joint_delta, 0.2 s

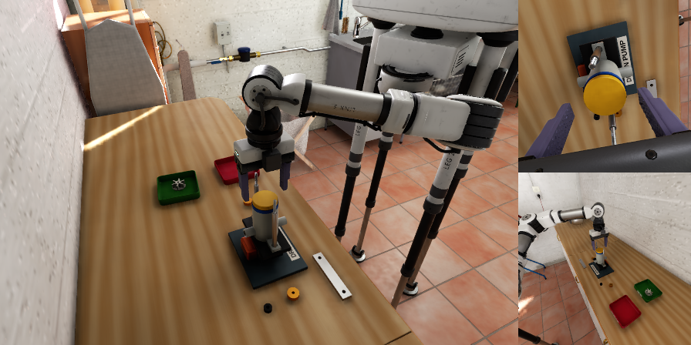R joints -45 109 79 96 70 98 59, 737 -56 1129, 0 0 -100, -92 39 0, 78. Torso joints 687. Base. Camera 1114 306 1561, -57 -57 -60, -70 72 -2

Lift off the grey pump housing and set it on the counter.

R498491509509509490497500 B500500500
